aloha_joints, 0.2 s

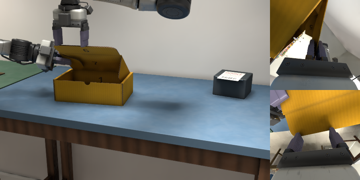R joints 57 13 -92 122 57 -99 104, 281 28 221, 0 0 -100, 6 -100 0, 80. L joints 7 43 -49 102 130 -26 21, 379 102 138, 30 -94 -18, 58 3 82, 9. Torso joints 506. Base. Camera -712 -551 413, 90 33 -30, 34 -94 0
[0.130, 0.745, -0.858, 1.788, 2.276, -0.458, 0.373, 0.10, 0.990, 0.232, -1.603, 2.134, 1.003, -1.727, 1.807, 0.85, 0.506, 0.000, 0.000, 0.000]

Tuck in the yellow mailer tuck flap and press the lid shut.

[0.129, 0.745, -0.857, 1.787, 2.277, -0.462, 0.373, 0.00, 0.968, 0.263, -1.639, 2.112, 0.958, -1.678, 1.745, 0.96, 0.506, 0.000, 0.000, 0.000]
